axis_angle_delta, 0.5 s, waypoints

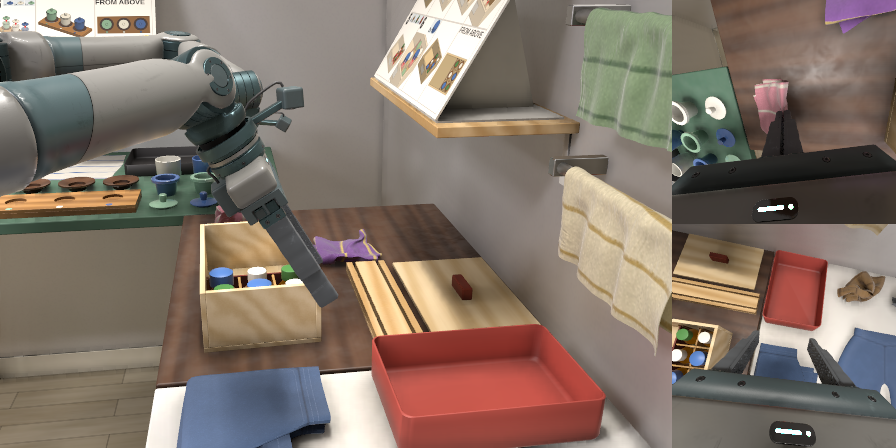R 594 -398 191, 50 0 -87, 0 -100 0, 90. L 542 241 67, -1 26 -97, -1 -97 -26, 2. Base. Camera 476 -1122 532, 18 92 -35, 98 -19 0

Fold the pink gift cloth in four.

right position: 0.0 0.0 0.0; rotation: -0.27 0.23 0.94 0.9
left position: 0.0 -2.8 -2.1; rotation: 1.00 -0.01 0.00 4.5; gripper: 0.0
base: 0.0 0.0 0.0
